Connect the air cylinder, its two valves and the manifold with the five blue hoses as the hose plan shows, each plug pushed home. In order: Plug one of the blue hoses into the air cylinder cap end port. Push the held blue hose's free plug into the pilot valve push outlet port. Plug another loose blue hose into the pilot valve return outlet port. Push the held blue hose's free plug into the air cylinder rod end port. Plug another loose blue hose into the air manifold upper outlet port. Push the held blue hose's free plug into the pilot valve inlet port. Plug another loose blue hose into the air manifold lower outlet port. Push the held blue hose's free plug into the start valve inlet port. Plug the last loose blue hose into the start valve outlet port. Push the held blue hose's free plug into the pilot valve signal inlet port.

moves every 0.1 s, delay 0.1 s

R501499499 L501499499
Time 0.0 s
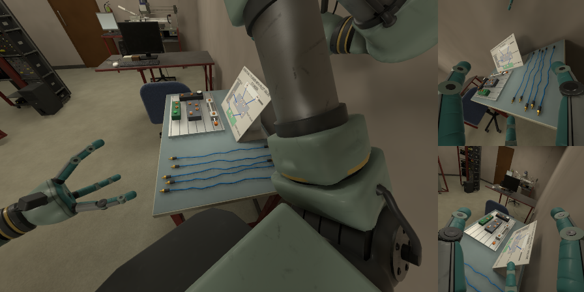C546 R541523367449521583585522547142t500418647i571541647m429541647e508485307 L434581299566514574573512432142t500582647i571459647m429459647e374598194 E464545

R501496499 L501496499
R501490499e497494502 L501489499e500491501
R501482499e498485502 L501481499e500483501
R501478499e499479503 L501477499e501478501
R502481499e499482503 L502481499e501482501
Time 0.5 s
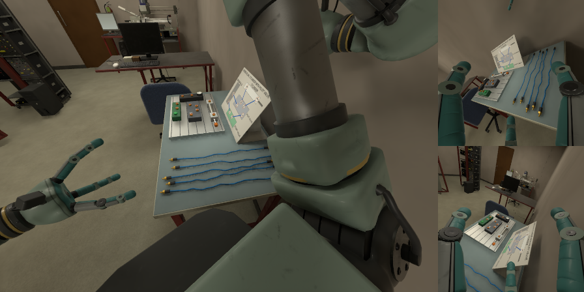C546 R541523367449521583585522547142t500418647i571541647m429541647e507486307 L434581299566514574573512432142t500582647i571459647m429459647e374599194 E464545

R502489499
L501496500
hold
hold
hold
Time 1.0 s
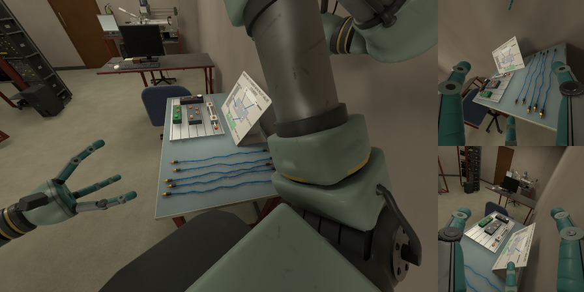C546 R541523367449521583585522547142t500418647i571541647m429541647e508485307 L434582299566514574573512432142t500582647i571459647m429459647e374599193 E464545

hold
hold
L501498499 B501505495
B502513487
B503521478
B504529471
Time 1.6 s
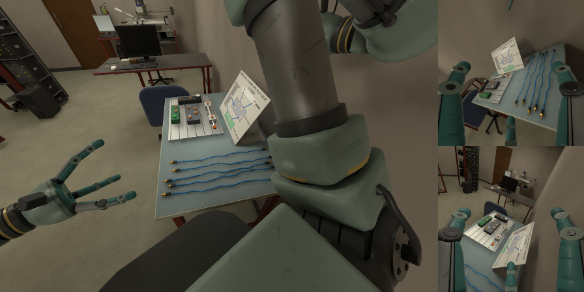C546 R541524367449521583585523547142t500418647i571541647m429541647e506485307 L433581299566514574573512432142t500582647i571459647m429459647e374598192 E464545

B505538463
B506545456
B508551449
B509556444
B510560439
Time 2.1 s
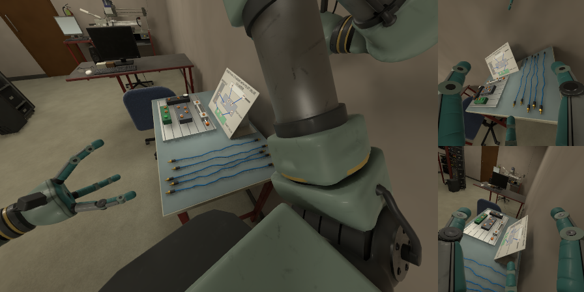C545 R541523367449521583585522547142t500418647i571541647m429541647e507485309 L433581299566514574573512432142t500582647i571459647m429459647e377599192 E464545

B511563436
B512566434
B512567433
B512567432
B512566433
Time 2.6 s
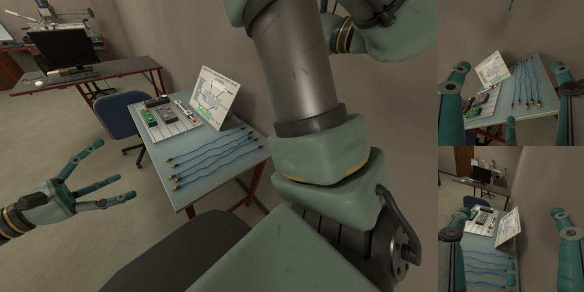C545 R541523367449521583585522547142t500418647i571541647m429541647e508485310 L434581299566514574573512432142t500582647i571459647m429459647e378599193 E464545

B511564435
B510561439
B509557443
B508552448
B507545455
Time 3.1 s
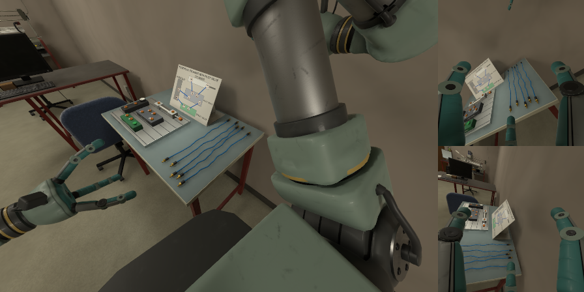C545 R541523367449521583585522547142t500418647i571541647m429541647e509485309 L434581299566513574573512432142t500582647i571459647m429459647e378599193 E464545

B506538462
B505531469
B503523477
B502514486
B501506494
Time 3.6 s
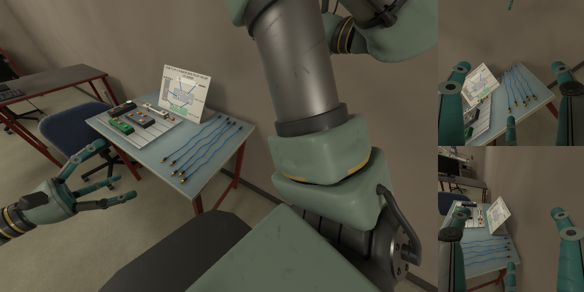C545 R541523367449521583585522547142t500418647i571541647m429541647e509485308 L434581299566513574573512432142t500582647i571459647m429459647e376598194 E464545

B501503496
B503506494
B506511490
B509517486
B512522481
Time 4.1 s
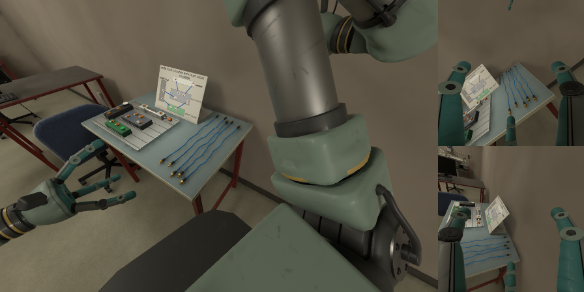C546 R541523367449521583585523547142t500418647i571541647m429541647e507485307 L433581299566514574573513432142t500582647i571459647m429459647e374598193 E464545

B515526476
B517530472
B520534468
B522538465
B524542461
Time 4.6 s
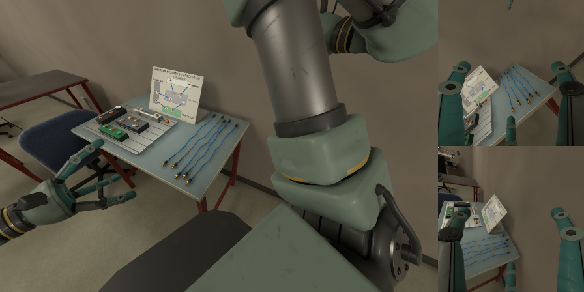C545 R541523367449521583585522547142t500418647i571541647m429541647e508485308 L434581299566514574573512432142t500582647i571459647m429459647e376599192 E464545

B526546458
B529549454
B531552451
B533554449
B534557447
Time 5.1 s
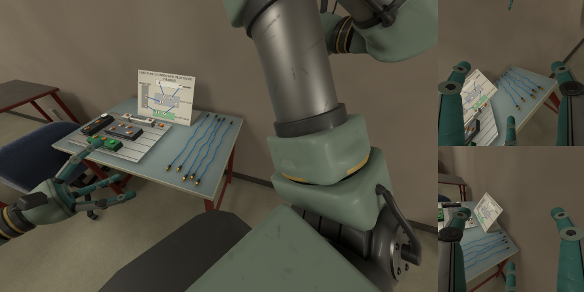C545 R541523367449521583585522547142t500418647i571541647m429541647e509485308 L434581299566514574573512432142t500582647i571459647m429459647e378599192 E464545

B536559445
B537561443
B538563441
B539564440
B539564439
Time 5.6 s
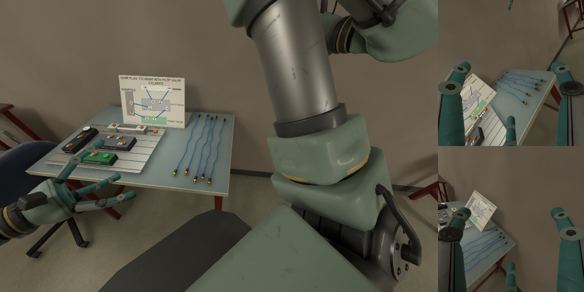C545 R541523367449521583585522547142t500418647i571541647m429541647e509485308 L434581299566514574573512432142t500582647i571459647m429459647e379599192 E464545

B540565439
B540565439
B540565439
B539564440
B538563440
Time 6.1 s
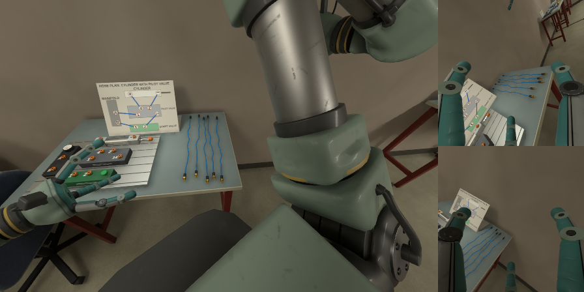C545 R541523367449521583585522547142t500418647i571541647m429541647e510485308 L434581299566514574573512432142t500582647i571459647m429459647e379599192 E464545

B537562442
B537561443
B536559445
B534556447
B532554450
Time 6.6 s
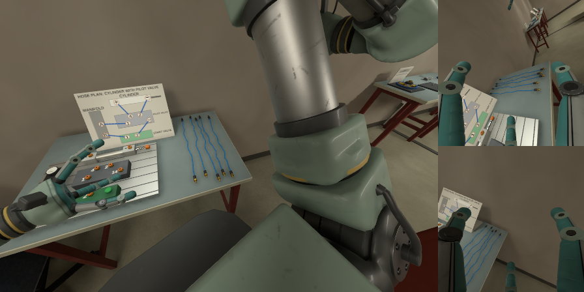C545 R541523367449521583585522547142t500418647i571541647m429541647e510485308 L434581299566514574573512432142t500582647i571459647m429459647e379599192 E464545

B530551452
B528548455
B526545458
B524541462
B522537466
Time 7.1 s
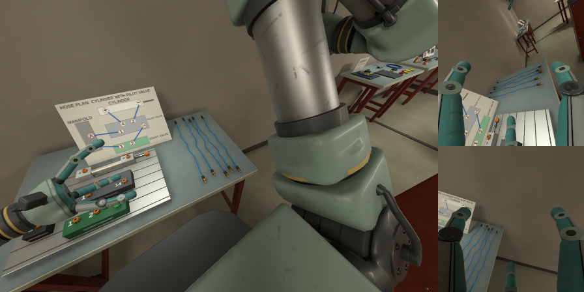C545 R541523367449521583585522547142t500418647i571541647m429541647e509485308 L434581299566514574573512432142t500582647i571459647m429459647e377598192 E464545

B519533469
B516529473
B514525477
B511520482
B509515486
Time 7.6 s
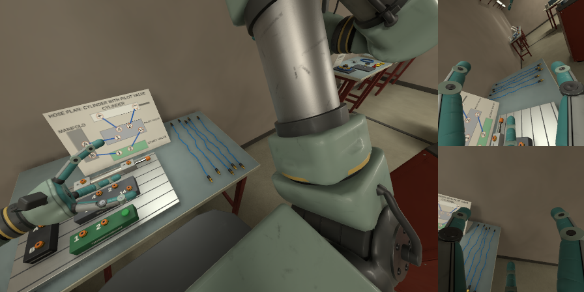C545 R541523367449521583585522547142t500418647i571541647m429541647e509485307 L434581299566514574573512432142t500582647i571459647m429459647e376598193 E464545

B506510491
B503506495
hold
hold
hold
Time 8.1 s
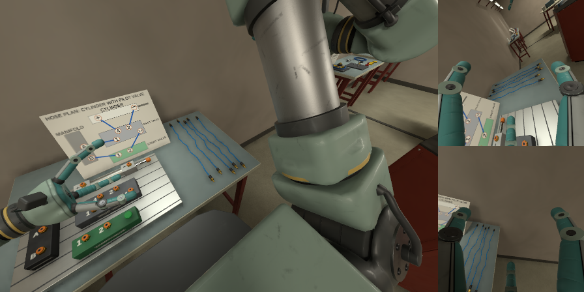C546 R541523367449521583585522547142t500418647i571541647m429541647e508485307 L434581299566514574573512432142t500582647i571459647m429459647e374598194 E464545

hold
hold
hold
hold
hold
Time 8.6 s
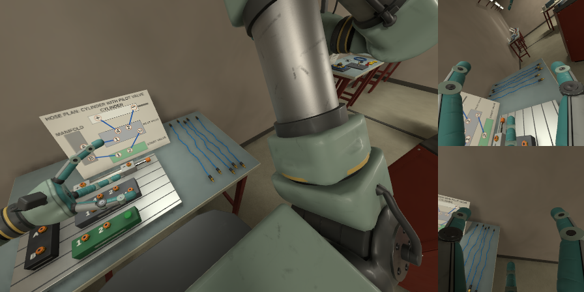C546 R541523367449521583585522547142t500418647i571541647m429541647e508485307 L434581299566514574573512432142t500582647i571459647m429459647e374598193 E464545

E502500
E519502
E547506
E576510
E591511
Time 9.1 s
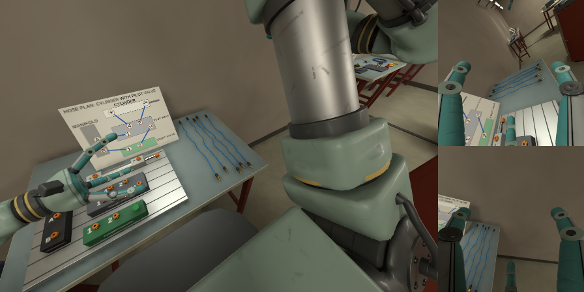C546 R556523362458521588590522538142t500418647i571541647m429541647e516485306 L442581306574514566565512425142t500582647i571459647m429459647e371598207 E470546

E584510
E558507
hold
hold
hold
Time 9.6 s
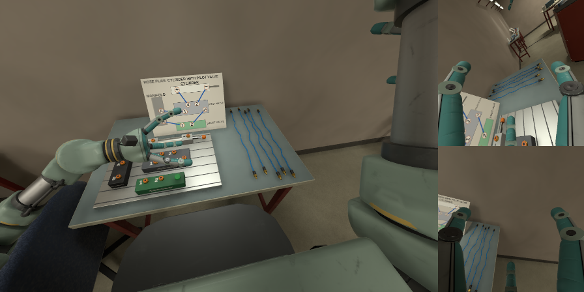C549 R599522336490521597597522505142t500418647i571541647m429541647e543484297 L473580321592514537536512407142t500582647i571459647m429459647e373597252 E490548

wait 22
L501499499
L502499499499500500500
L503499499497500500500
L505500499495500500500
L507500499493500500500
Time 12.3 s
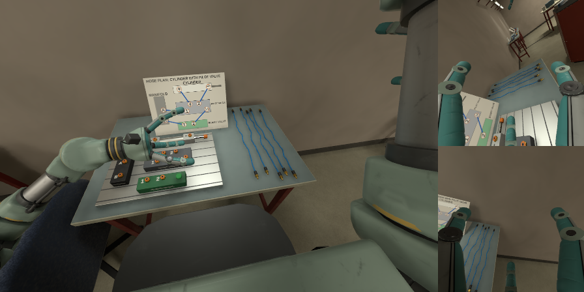C549 R599522335491521597597522505142t500418647i571541647m429541647e543484296 L474580322592514536535510407142t500582647i571459647m429459647e373597254 E490548

L509501498491500499500e502494510
L511501498488500499500e502492512
L512502498486500500500e502491514
L513502498485500500500e504490516
L514503498483499500500e503489516
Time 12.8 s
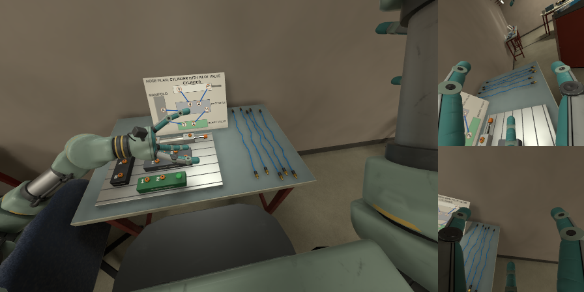C549 R599522335491521597597522504142t500418647i571541647m429541647e543484296 L478581321592519534535495407142t500582647i571459647m429459647e374594258 E490548

L515503498482498501500e504487518
L515504498480498501500e504485519
L515505498479497502500e504483520
L515506499477495502500e504481520
L515507499476494503500e504479521
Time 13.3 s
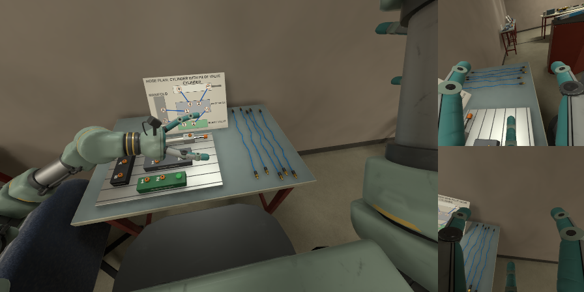C549 R599522335491521597597522504142t500418647i571541647m429541647e543484296 L484584321591529529538469413142t500582647i571459647m429459647e375589265 E490548

L514507499476493503500e505477521
L512508499476491504500e506475521
L510509500475489504500e506473520
L508509500475487505500e505470519
L506510501475485505500e505468518
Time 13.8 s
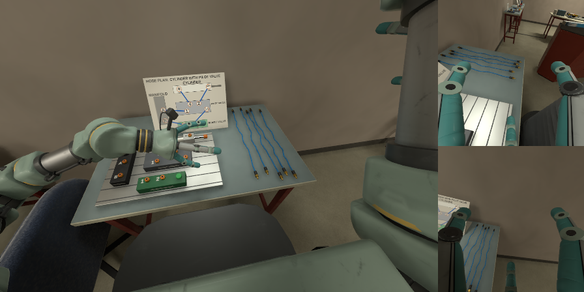C549 R599522335491521597597522504142t500418647i571541647m429541647e543484296 L489588321586543527550443435142t500582647i571459647m429459647e377579274 E490548

L504509502476484505500e506468517
L502510504477482505500e506466516
L499509505478480505500e508466515
L496509507479478505500e507465513
L493508507481477504500e508464511
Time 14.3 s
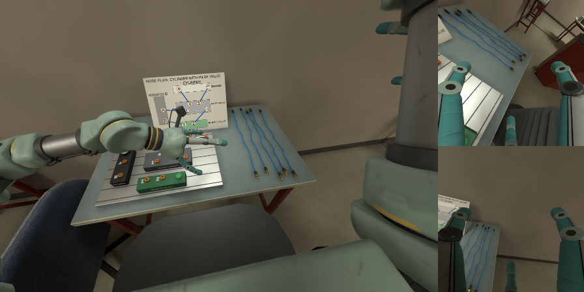C549 R599522335491521597597522504142t500418647i571541647m429541647e543484296 L490593323575559530566430473142t500582647i571459647m429459647e380565281 E490548

L491507509483476504500e509463510
L488506509484475503500e507463507
L486504511486474503500e508463506
L484502511487473502500e508462504
L482501512489473501500e510465503
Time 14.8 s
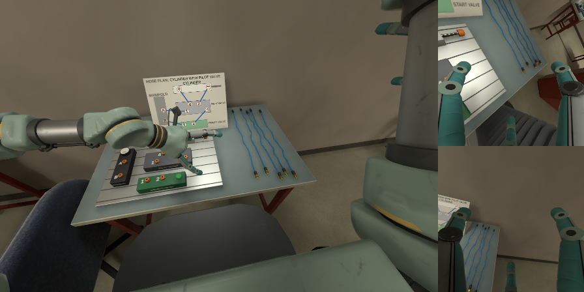C549 R599522335491521597597522504142t500418647i571541647m429541647e543483296 L484597328559571538571432516142t500582647i571459647m429459647e382550284 E490548

L481499512491473500500e509465501
L480498512493474500500e508467500
L480497512494475499500e508469499
L479495512496476498500e507471497
L480494511497477498500e507473497
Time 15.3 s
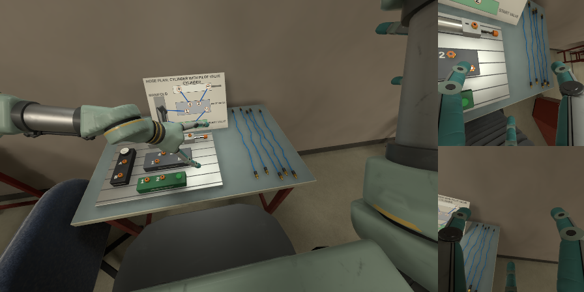C549 R599522335491521597597522505142t500418647i571541647m429541647e543484296 L475597334543576549558435549142t500582647i571459647m429459647e386535285 E490548

L480493510498479498500e507475496
L481492509499481498500e507477496
L482492509500482497500e507479496
L484492508500484497500e506482496
L486493506500486497500e506485497
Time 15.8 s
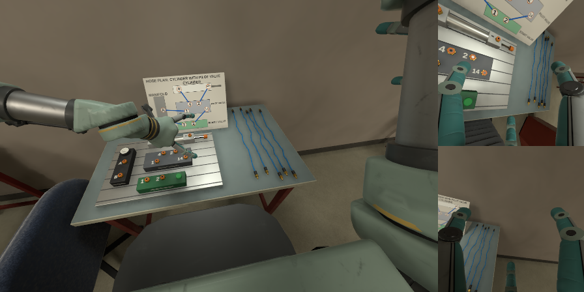C549 R599522335491521597597522504142t500418647i571541647m429541647e543484296 L467595339530576558538435566142t500582647i571459647m429459647e388524282 E490548

L488494505500489498500e504488497
L490494503501491498500e505491498
L493495502501493499500e503493499
L495496501e502495499
hold
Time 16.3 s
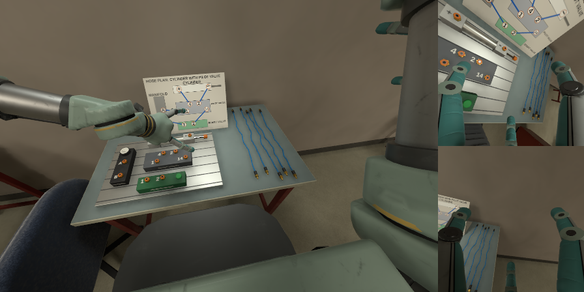C549 R599522335491521597597522505142t500418647i571541647m429541647e543484296 L462592341523574563526433570142t500582647i571459647m429459647e389518281 E490548

L499498500500499500500
L500499499
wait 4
L500498498
hold
L500498498
hold
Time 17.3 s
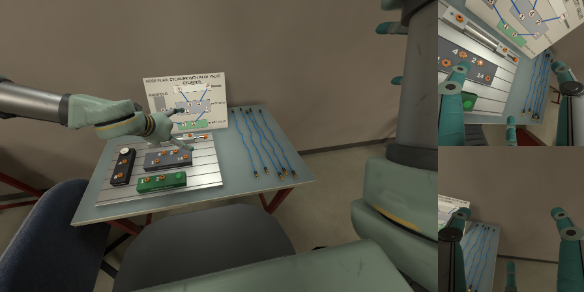C549 R599522335491521597597522505142t500418647i571541647m429541647e543484296 L461592341522574563525433570142t500582647i571459647m429459647e390517281 E490548

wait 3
R501500499499500498500
R502502499498500496500
R504504499497501493500
R506506499496501491500
R507508498494501487500
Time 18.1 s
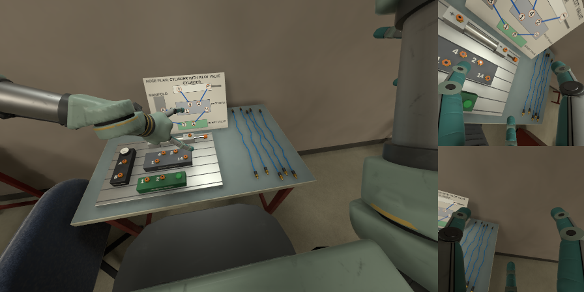C549 R600523335492524597598517504142t500418647i571541647m429541647e543484297 L461592341522574563525433570142t500582647i571459647m429459647e390517280 E490548

R509511498492501484500
R511512497491501481500
R513513497489501479500
R515514496487501476500
R516515495485500473500
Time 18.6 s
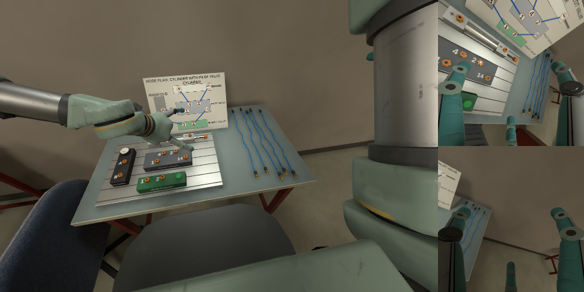C549 R605529335502537593600491502142t500418647i571541647m429541647e541489302 L461592341522574563525433570142t500582647i571459647m429459647e390517280 E490548

R518515494483499470500e492532527
R519514493481498468500
R520513492479498466500
R521511491477497464500
R521508491474495462500
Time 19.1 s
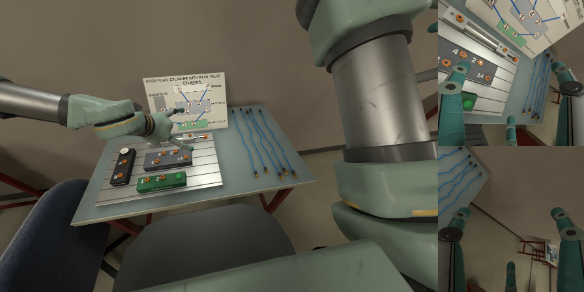C549 R614536332521555581585449512142t500418647i571541647m429541647e538501312 L461592341522575563525433570142t500582647i571459647m429459647e390517280 E490548

R522505490471494460500e490549526
R521501490468493459500e492553525
R520497490466492458500e491557524
R518492491462492458500e492559521
R517488490459492458500e494562519
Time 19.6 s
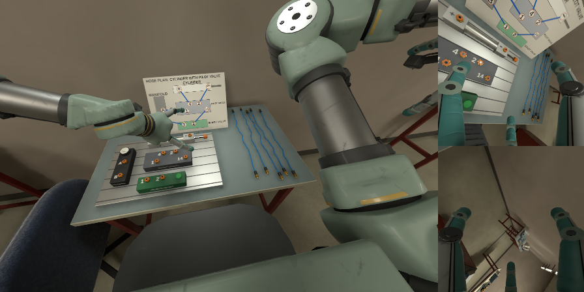C549 R624538328551564557541423550142t500418647i571541647m429541647e534519321 L461592341522574563525433570142t500582647i571459647m429459647e390517280 E490548

R516482489455493458500e498565517
R515477485451496459500e506569515
R514469479446502461500e515569512
R512461469442511465500e529569510
R507451460441522468500e545568507
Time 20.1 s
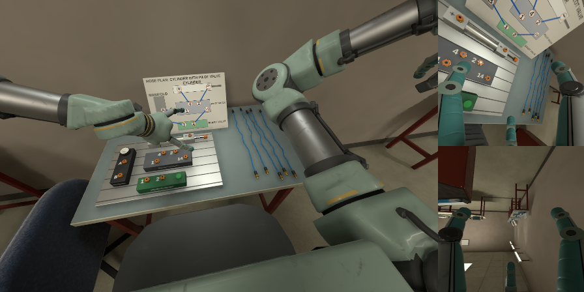C549 R631528321585549518499467594142t500418647i571541647m429541647e535545328 L461592341522575563525433570142t500582647i571459647m429459647e390517280 E490548

R497441453442532470500e557563503
R482435452446541471500e565557497 L501498498
R464432459451547471500e570551491
R444432473455551470500e576545484
R425440492459553468500e577539478 L500499499
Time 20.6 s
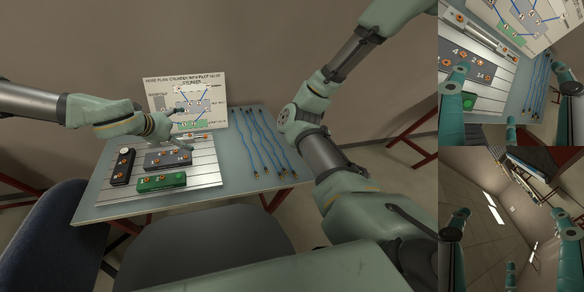C549 R625501301586495449550536579142t500418647i571541647m429541647e558570329 L462592341522574563525433570142t500582647i571459647m429459647e390517280 E490548

R410453514461555465500e576534472
R398473537463556461500e574529467
R391498558466557457500e573523462
R390526574469556454500e569515460
R396553581475554452500e562505461
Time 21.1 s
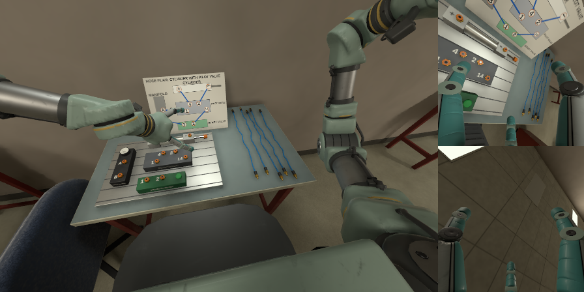C549 R582486312507429430599514495142t500418647i571541647m429541647e589584318 L461592341522575563525433570142t500582647i571459647m429459647e390517280 E490548

R406574579483550451500e552497465
R418587570492545451500e540489474
R429590558500539453500e529484483
R439585547508534456500e519480492
R447577537516528458500
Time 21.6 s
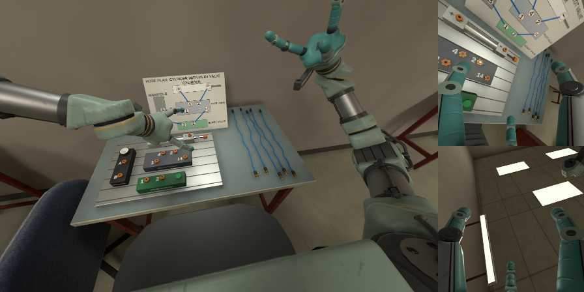C549 R542519344422445469560450438142t500418647i571541647m429541647e610584305 L461592341522575563525433570142t500582647i571459647m429459647e389517280 E490548

R454568532522523460500
R459559528526518461500
R463552526527515462500
R468549525527511463500
R473548525526508464500
